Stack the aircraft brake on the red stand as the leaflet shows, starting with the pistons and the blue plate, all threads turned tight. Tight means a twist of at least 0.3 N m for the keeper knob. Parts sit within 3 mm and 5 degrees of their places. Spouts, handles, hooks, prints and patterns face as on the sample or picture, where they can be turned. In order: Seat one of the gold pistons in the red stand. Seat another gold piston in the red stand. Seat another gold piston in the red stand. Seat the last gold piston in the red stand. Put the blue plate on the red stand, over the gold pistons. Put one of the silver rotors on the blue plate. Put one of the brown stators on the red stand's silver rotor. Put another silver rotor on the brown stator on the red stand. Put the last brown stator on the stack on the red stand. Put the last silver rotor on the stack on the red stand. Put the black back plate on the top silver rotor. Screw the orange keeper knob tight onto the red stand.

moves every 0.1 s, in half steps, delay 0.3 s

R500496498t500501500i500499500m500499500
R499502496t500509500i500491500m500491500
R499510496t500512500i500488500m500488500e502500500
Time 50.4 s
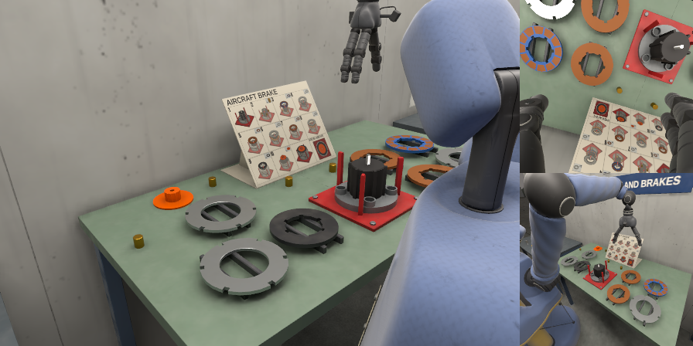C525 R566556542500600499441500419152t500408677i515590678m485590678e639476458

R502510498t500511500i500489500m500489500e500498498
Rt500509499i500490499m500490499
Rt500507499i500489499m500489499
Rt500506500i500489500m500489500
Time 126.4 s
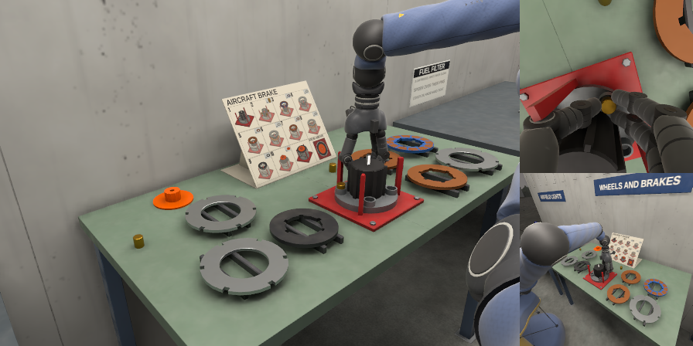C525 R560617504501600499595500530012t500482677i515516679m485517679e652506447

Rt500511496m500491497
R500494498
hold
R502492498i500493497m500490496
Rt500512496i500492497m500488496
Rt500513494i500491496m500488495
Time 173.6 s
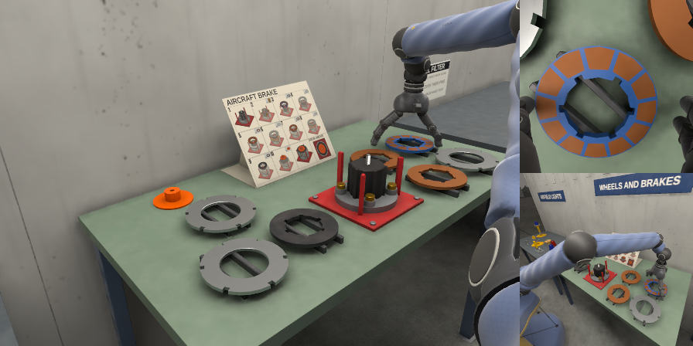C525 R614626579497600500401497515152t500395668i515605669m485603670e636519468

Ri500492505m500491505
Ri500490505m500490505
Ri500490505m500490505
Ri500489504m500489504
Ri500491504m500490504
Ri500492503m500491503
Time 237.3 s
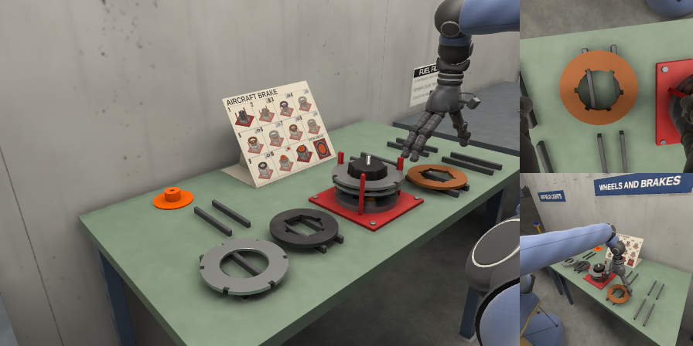C525 R611606510497600497413496451152t500393667i515606668m485606668e675504420

hold
hold
R500498498
R500510498t500502501i500499501m500499501
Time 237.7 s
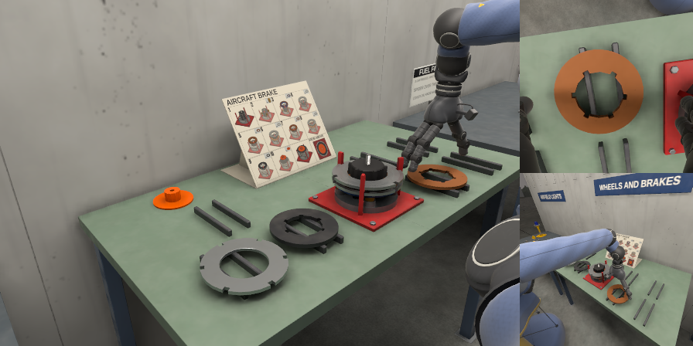C525 R611613510498600498412497453152t500393667i515606668m485606668e676507422

R498532498500498500500t500504503i500496502m500497502
R498546498500496500500t500501501i500499501m500499501
R498544498t500499500
R498534498
R499524496
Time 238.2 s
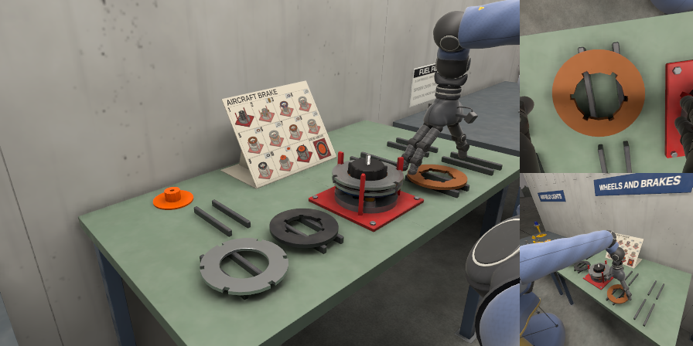C525 R611616510498600498412497452152t500395668i515605669m485605669e677509423

R500514498
hold
hold
hold
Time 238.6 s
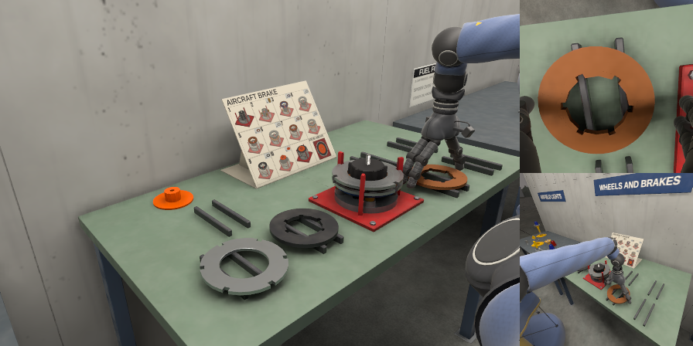C525 R611625510498600498413497451152t500394668i515605669m485604669e679513426

R500498498i500487508m500487508
Ri500480509m500480509
hold
Rm500490503
Rm500496501
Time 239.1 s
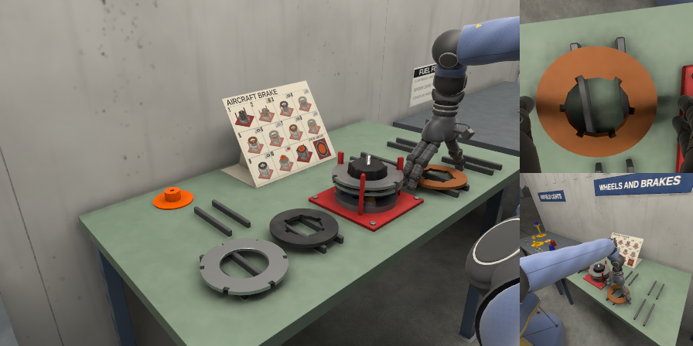C525 R611625510498600498413497451152t500394668i515603670m485603671e679513426

Rm500499500
hold
hold
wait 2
Rt500513507i500496500m500496500
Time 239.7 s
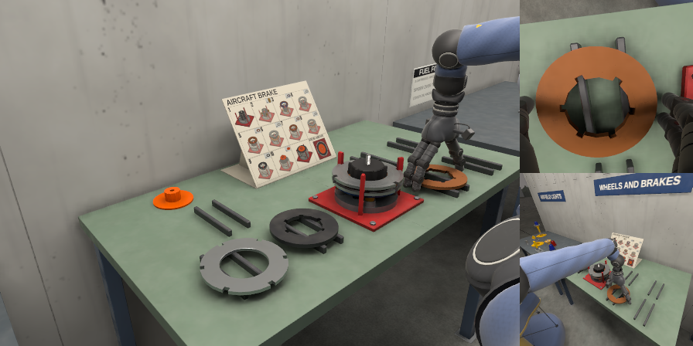C525 R611625510498600498413497451152t500394668i515585678m485585678e679513426

Rt500521509i500495500m500495500
Ri500495500m500495500
Rt500509504i500495500m500495500
Ri500495500m500495500
Rt500505502i500501500m500499500
Rt500518506i500493502m500492502
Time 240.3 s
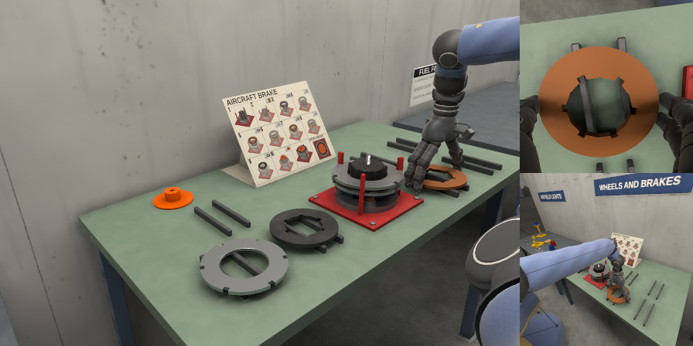C525 R612625510498600498413497451152t500406674i515580678m485580678e679513426

Rt500531508i500483503m500482503
Rt500539508i500473503m500473504
Rm500472504
Rt500537507i500472503m500470504
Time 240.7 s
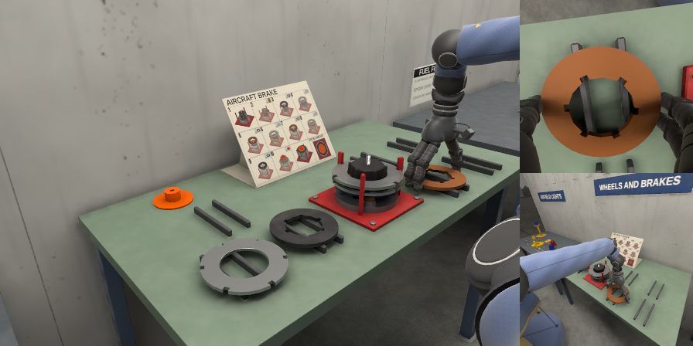C525 R611625510499600498413498451149t500408675i515579678m485579678e679513426

Ri500471503
hold
Ri500492500m500491500
Ri500485502m500484502
Rm500483503
Rt500531505i500479504m500478504
Rt500530505i500480504m500479504
